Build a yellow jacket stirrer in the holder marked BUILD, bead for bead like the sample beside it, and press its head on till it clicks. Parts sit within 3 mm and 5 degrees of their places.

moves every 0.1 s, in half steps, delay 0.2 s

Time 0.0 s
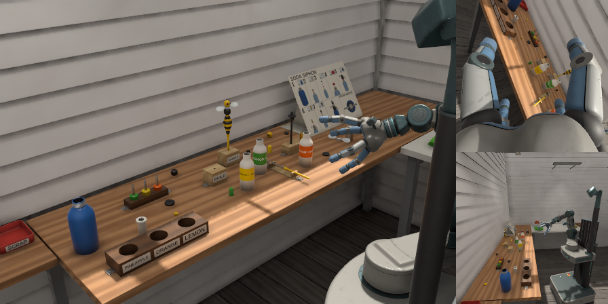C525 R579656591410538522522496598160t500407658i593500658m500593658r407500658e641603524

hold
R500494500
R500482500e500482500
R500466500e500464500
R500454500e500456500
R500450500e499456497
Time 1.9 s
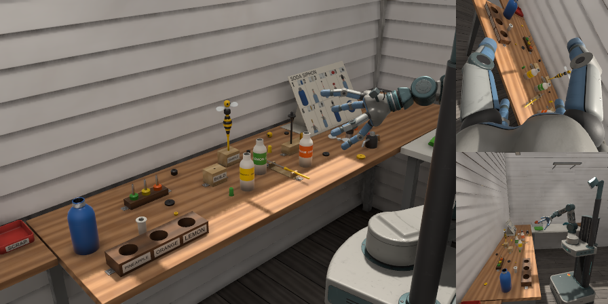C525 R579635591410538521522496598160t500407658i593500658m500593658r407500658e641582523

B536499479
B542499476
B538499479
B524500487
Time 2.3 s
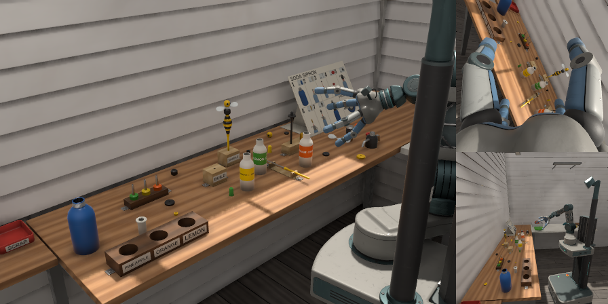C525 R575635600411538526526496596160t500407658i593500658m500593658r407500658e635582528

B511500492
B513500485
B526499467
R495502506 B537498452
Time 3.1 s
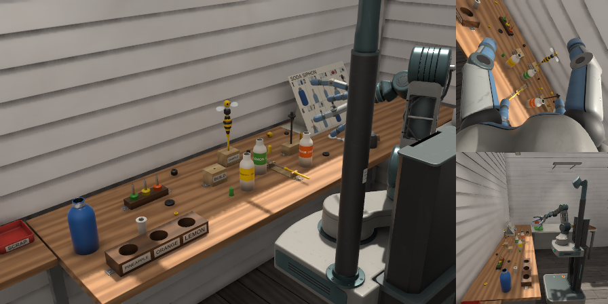C525 R577635621417539541543496590160t500407658i593500658m500593658r407500658e623582540

R502498496
hold
hold
R498500499
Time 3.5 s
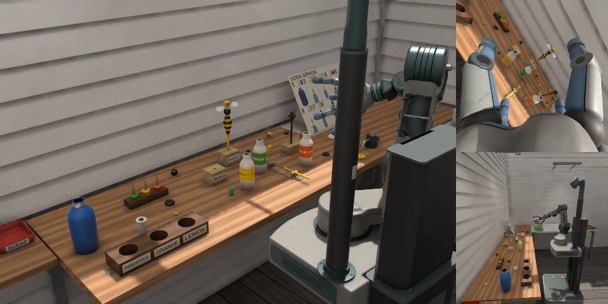C525 R578634623418538543545496589160t500407658i593500658m500593658r407500658e621582543

hold
hold
hold
R491472496497498497500t500506500i494500500m500494500r506500500
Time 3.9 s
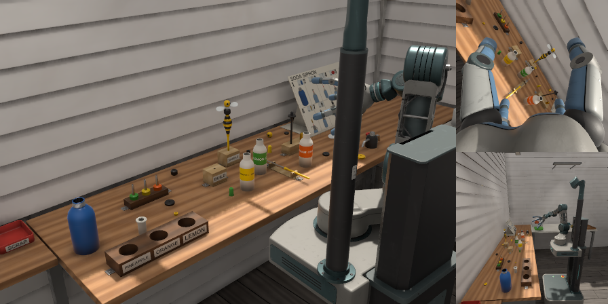C525 R577635623418538543545496589160t500407658i593500658m500593658r407500658e621582542

R479444488497496492500t500512500i488500500m500488500r512500500
R448444474496494489500t500512500
R421458460492494488500t500511499i489500499m500489499r511500499
R407466454493494486500t500511500i489500500m500489500r511500500
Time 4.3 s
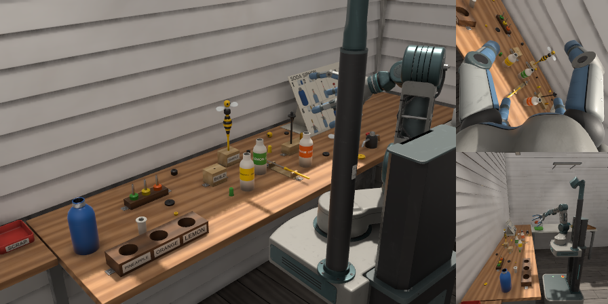C525 R574627621419542541543496590151t500415658i586500658m500586658r414500658e618581540

R404468455493492486500t500511500i489500500m500489500r511500500
R401470462491492485500t500512500i488500500m500488500r512500500
R400472474492492483500t500512500i489500500m500489500r511500500
R399474500492490483500t500511500i489500500m500489500r511500500
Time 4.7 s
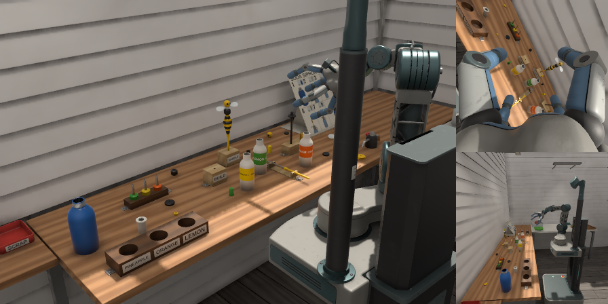C525 R554620612422553534538497592125t500429658i573500658m500573658r427500658e610581529

R404478529490490482500t500512500i489500500m500489500r511500500
R417488563490490482500t500512500i489500500m500489500r511500500
R434498584490492482500t500512500i488500500m500488500r512500500
R455518594490492482500t500512500i488500500m500488500r512500500
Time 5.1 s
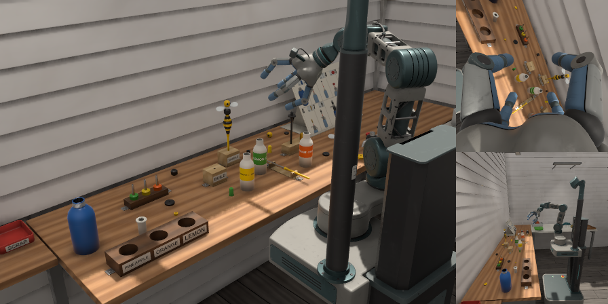C525 R534616614428565524531499595098t500443658i560500658m500560658r440500658e609581536

R477540595492490483500t500512500i488500500m500488500r512500500
R495560588493490481500t500512500i488500500m500488500r512500500
R508572578491490481500t500513500i487500500m500487500r513500500e472526606
R518580567491492481500t500513500i487500500m500487500r513500500
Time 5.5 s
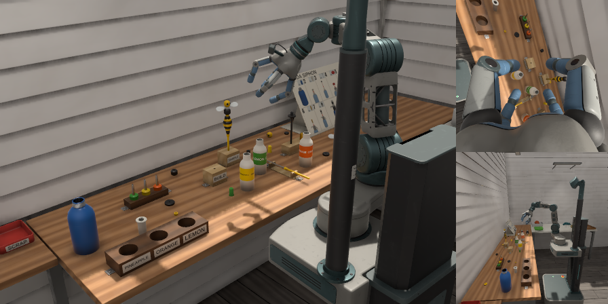C525 R526622633436576514524502597070t500458658i547500658m500547658r453500658e599581565

R527586562491492481500t500512500i487500500m500487500r513500500
R530588555491492481500t500506500i487500500m500487500r513500500
R532590552490492482500t500503499i495500499m500495499r505500499
R535590549490492482500t500511496i484500494m500484494r516500494
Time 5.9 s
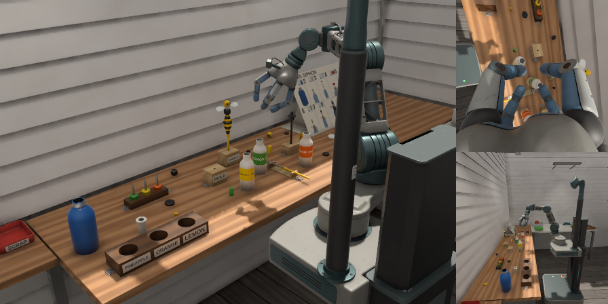C525 R530640647447585504518506598040t500473658i532500658m500532658r468500658e593587586

R537590545493492481500t500503499i495500498m500495498r505500498
R535592544493490481500t500508497i487500495m500487495r513500495e493548558
R538592543492492483500t500496502i505500502m500505502r495500502e494554561
R539592544492494483500t500496502i504500503m500504503r496500503e493556558
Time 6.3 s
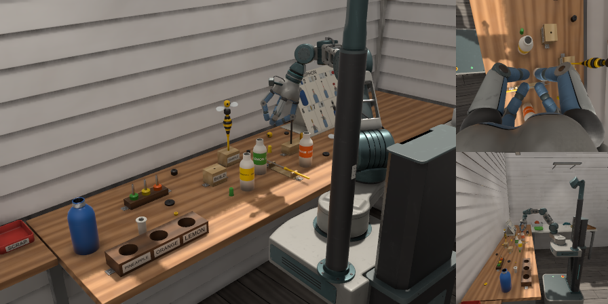C525 R538660657459591495512511599022t500480656i521500655m500521655r479500655e591594600

R536592542492492483500
R534590542494492484500t500497501m500503502r497500502
R534590542496494485500
R526582534497496488500
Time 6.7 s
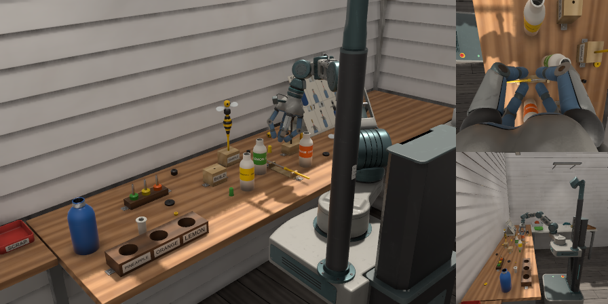C525 R546680666470594486508517598028t500476657i524500657m500524657r476500657e589607613

R518572523498496490500
R509558513499498493500e499546513
R502542505e503538503
R499522502
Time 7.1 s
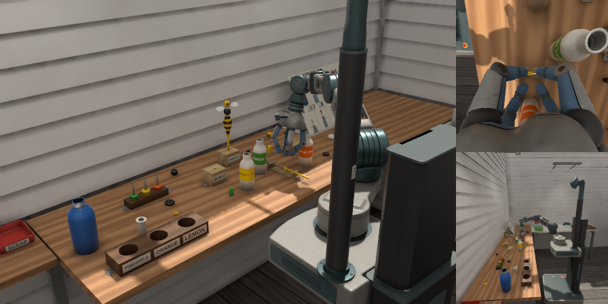C525 R552697672478596482505520598030t500475658i524500658m500524657r476500657e587619622

hold
hold
hold
hold
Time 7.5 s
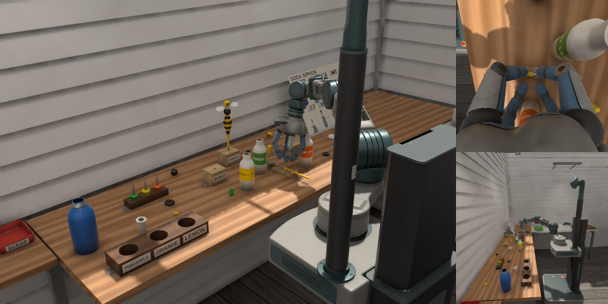C525 R552702672479596482506520598030t500475658i524500658m500524657r476500657e588624622

hold
R502518501t500499500i502500500m500502500r498500500
R506536501
R506542501m500501500
R500536500
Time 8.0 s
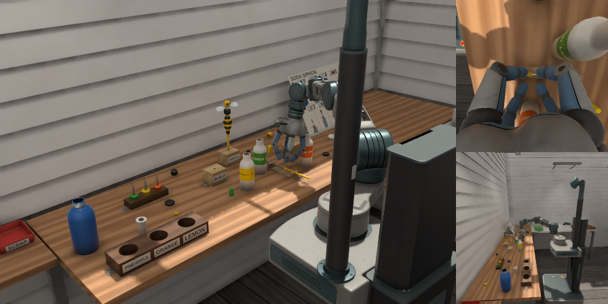C525 R552704672479596482506519598031t500475658i525500658m500525658r475500658e588625622

R496528498
R496522498
R499516497
R499510497
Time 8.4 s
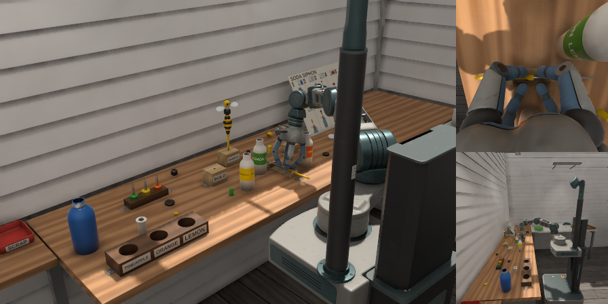C525 R552711672479596482506520598032t500474658i526500658m500526658r474500658e588630622

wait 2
R500500500
Rt500512500i488500500m500488500r512500500
hold
Rt500512500i487500500m500488500r512500500
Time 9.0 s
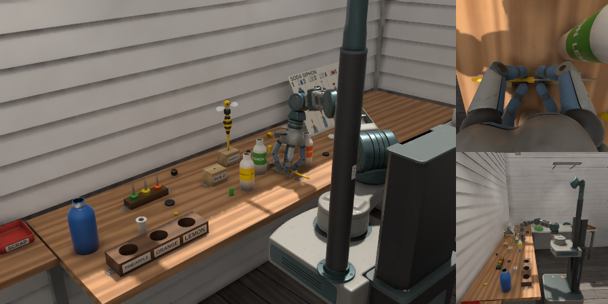C525 R552713672479596482506519598032t500474658i526500658m500526658r474500658e588632622

Rt500503498i496500498m500496498r504500498
Rt500504497i494500496m500494496r507500496
Rt500503497i497500496m500496496r504500496
Rt500503498i497500498m500497498
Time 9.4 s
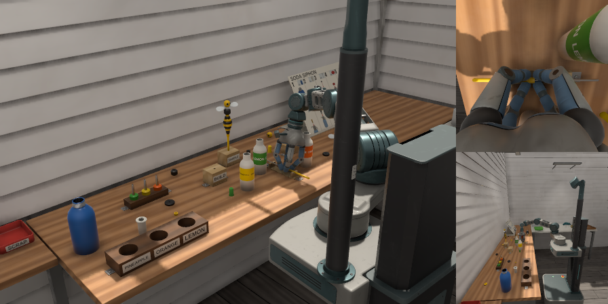C525 R552713672479596482506519598013t500484659i516500659m500516658r483500659e588632622

Rr503500498
Ri498500499
hold
hold
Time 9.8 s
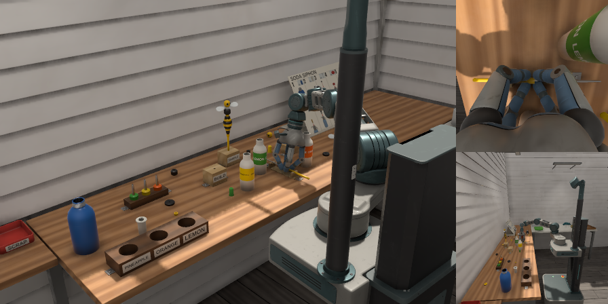C525 R552713672479596482506519598013t500484657i516500657m500516657r483500657e588632622

R500496500
R500490500
R500482500
R500472500
R498460499
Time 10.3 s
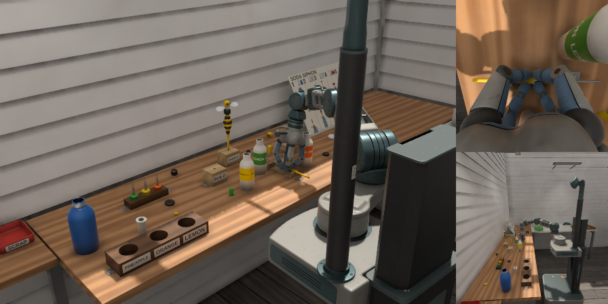C525 R552712672479596482506519598013t500484657i516500657m500516657r483500657e588631622

R498454499
R500468500
hold
hold
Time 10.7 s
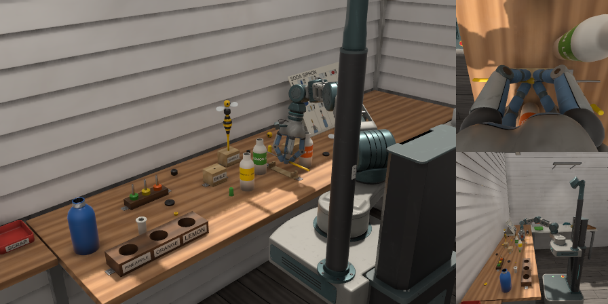C525 R552703672479596483506519598013t500484657i516500656m500516657r483500657e588625621

hold
R495466502504500502500e502488495
R489432506507502503500
R478412514516506507500
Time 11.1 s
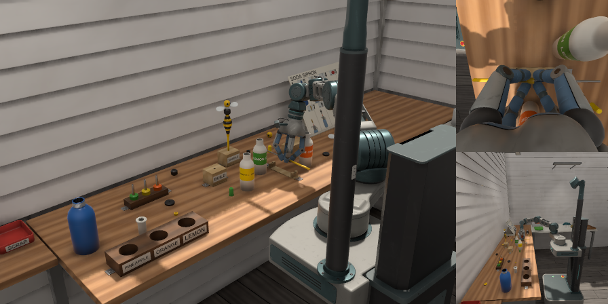C525 R552703672479596482506519598013t500484657i516500656m500516657r483500657e588624622

R463408523526510512500i498499499r504499498
R458406525531510514500i498499499r504499498
R458408525533510515500i498499499r504499498
R457414527533512515500i498499500r504499499e509482447
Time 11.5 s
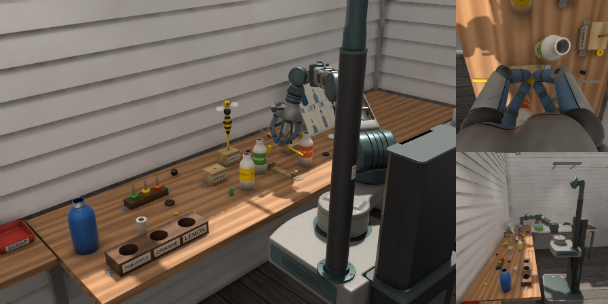C525 R546684676473596498510505599013t500484657i516500656m500516657r483500657e589616616

R458418525533512515500e507490446
R457422522534512513500i498499499r504499498e501498445
R456426520535510514500e497494444
R451432517535510516500t500504498i497499498m499497498r505499497
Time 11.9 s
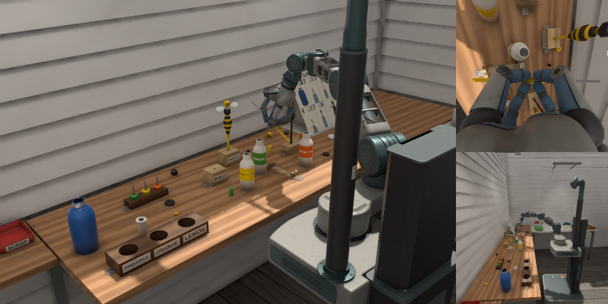C525 R537665682464590523519483597013t500484657i516500657m500516657r483500657e590611606

R447436516535512516500i497499498m499496498r506499497
R440444512535512514500t500505498i496499499r506499498
R432454504535512514500i497499499m499496498r506499498e468512450
R425472497535512514500i497499499m499496498r506499497e463516446
